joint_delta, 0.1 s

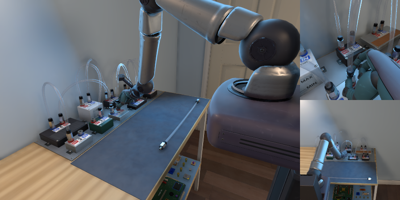R joints 11 68 -10 94 -9 -36 66, 660 -150 46, 53 35 -78, 60 -80 4, 5, tips 18 33 107, 18 61 109, 6 45 62, -10 43 56, -22 42 50. Torso joints 755. Base. Camera 82 497 451, 46 -79 -40, -87 -49 -3

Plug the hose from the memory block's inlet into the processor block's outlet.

R500503501497501503500495t502523486i505475483m500499501r500500500l501499501 B500500500
